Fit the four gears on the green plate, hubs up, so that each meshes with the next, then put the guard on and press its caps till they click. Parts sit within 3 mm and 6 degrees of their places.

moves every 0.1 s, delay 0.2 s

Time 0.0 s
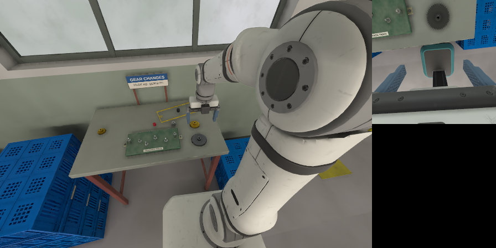C548 R516615361500600500599500511110e530514278

hold
B500500505
B502500516
B503500534
R499500500 B505500555
B506501574
R499500499 B508501588
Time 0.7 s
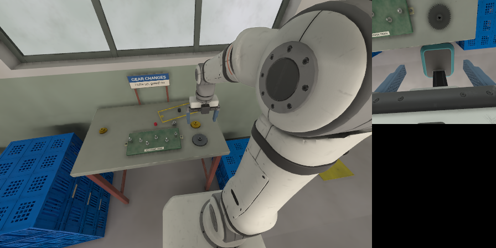C548 R516615361500600500599500511110e530514278

B509502599
R499500500 B509502604
R499500500 B508502603
B507504595
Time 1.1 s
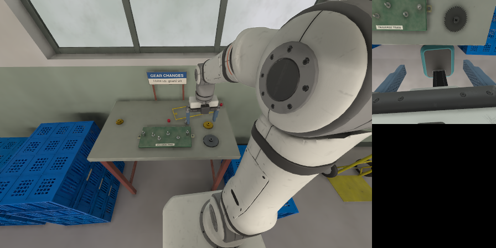C548 R516615360500600500599500511110e530514278

B506504582
R500500500 B504504565
R502499499 B502505542
B503506524
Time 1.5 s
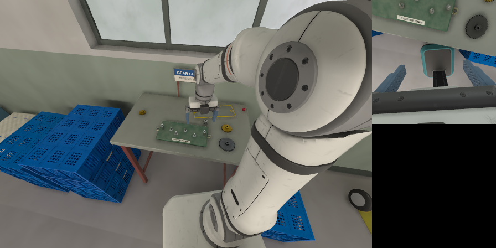C548 R516615360500600500599500511110e530514278

R501500501 B509506514
B519506509
B531506504
R500501502 B540504496
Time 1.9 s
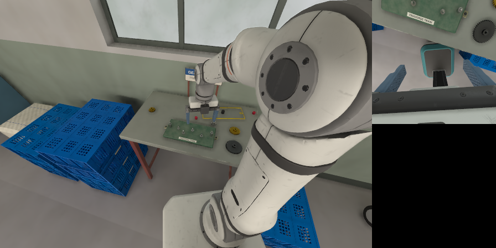C548 R516615361500600500599500511110e530514279

B547503492
B550503493
B551502495
B549502496
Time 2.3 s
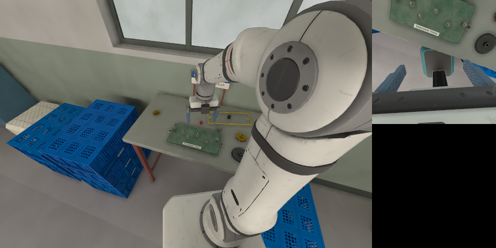C548 R516615361500600500599500511110e530514278

B544502496
B537502496
B528502495
B518502494
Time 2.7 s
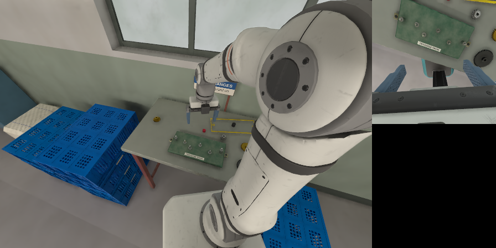C548 R516615360500600500599500511110e530514278

hold
hold
hold
hold
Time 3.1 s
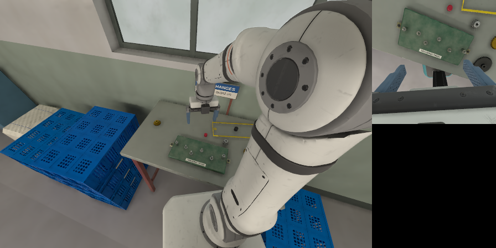C548 R516615360500600500599500511110e530514278

hold
R495503504500501500460 B500500500
R489506509500501500460
R480511517500502500460
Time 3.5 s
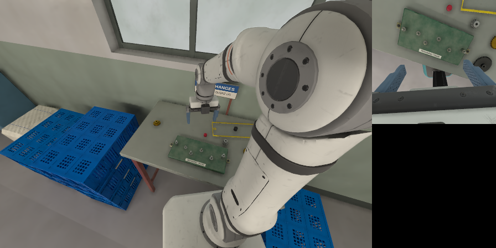C548 R516615361500600500599500511110e530514278

R473516525500503500460
R466520531500505500460
R462522533500506500463
R460523534500507500500
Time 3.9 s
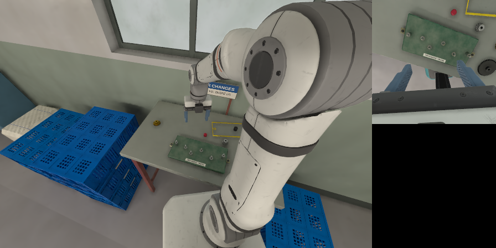C548 R509619367500600500600500508081e527515287

R460523535500507501500
R460523535501508501500
R460523535501508500500
R460523535501508500500
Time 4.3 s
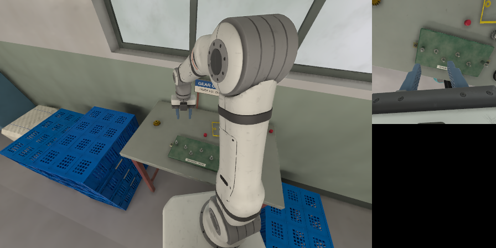C548 R494628380500600499600500499045e520521305

R460523535500508500500
R460523535500508501500
R460523535501508501500
R460523535501508501500
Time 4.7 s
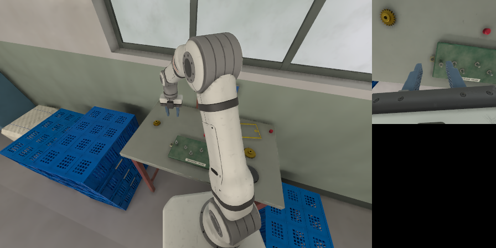C548 R478637394501600499599499488044e509531321

R460523535501508500500
R461525535500507500500
R462528534501506500500
R466533531501506501500
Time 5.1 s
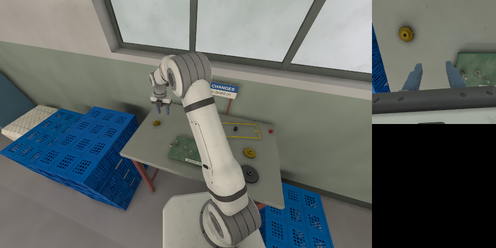C548 R462647408500600499597500477044e499545334

R470538526501505501500
R478542519
R487542512500502500500
R494533505
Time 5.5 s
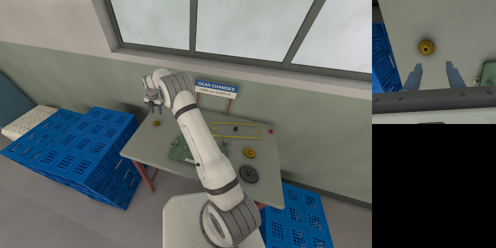C548 R448660420500600500595500469044e490564345

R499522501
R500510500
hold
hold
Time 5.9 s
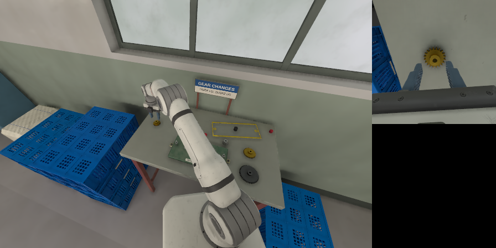C548 R444673423500600499594499467044e486576350

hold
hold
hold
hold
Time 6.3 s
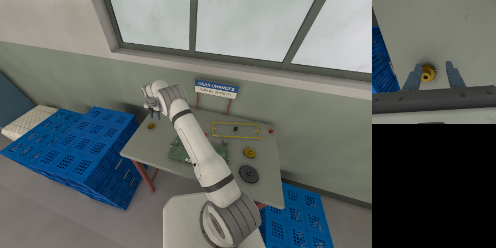C548 R444675423500600500594500467044e486576350

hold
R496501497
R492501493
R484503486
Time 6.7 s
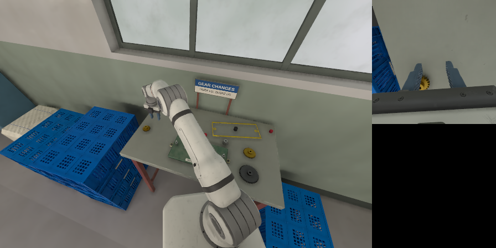C548 R444674423500600500594500467044e486576350

R478503481
R473504477
R471506477
R475511480
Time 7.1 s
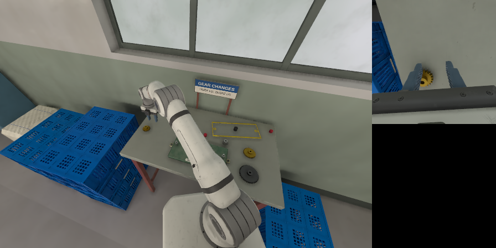C548 R439676419500600500594500467044e483576348

R482517484
R490517491
R497513497500500501460
R500507500500500501460
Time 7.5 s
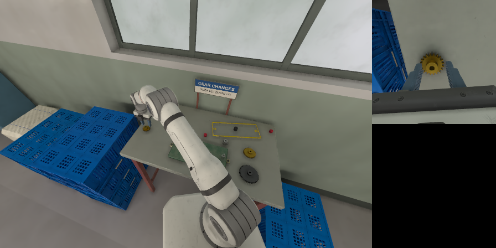C548 R429680411500600500595500467044e477577345

R501504500500500500460
R500501500500500500460
R500500500500500500467
hold
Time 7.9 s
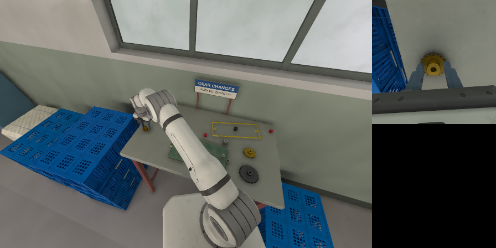C548 R428684410500600500595500467033e476579345

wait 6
R500499499
hold
hold
hold
R500494500
R500488500
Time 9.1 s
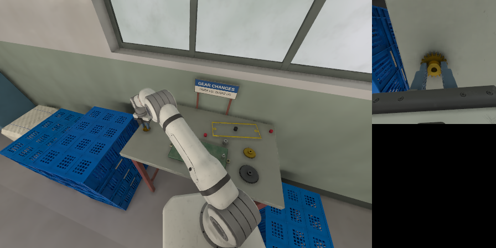C548 R428684410500600500595500467025e476579345

R502477499
R506468496
R516460491
R527460484
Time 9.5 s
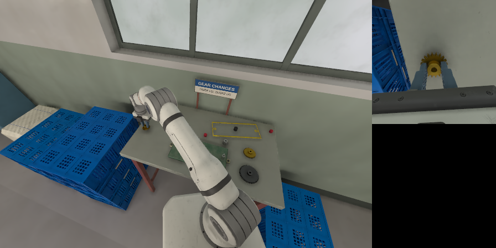C548 R428678409500600500595500467025e477576344

R539468478
R546479474
R550490472
R551496472
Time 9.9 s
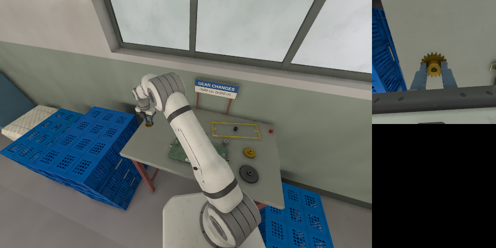C548 R440664403499600500595500467025e484559338

R551499471
R551499471
R551499471
R551499471
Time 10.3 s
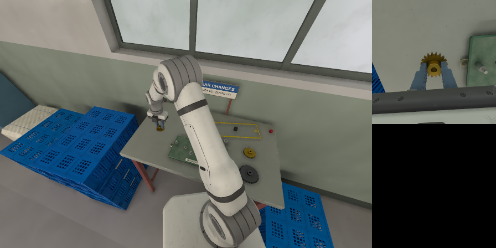C548 R460663392499600500594501467025e495545331

R551499471
R551499471
R551499471
R551499472
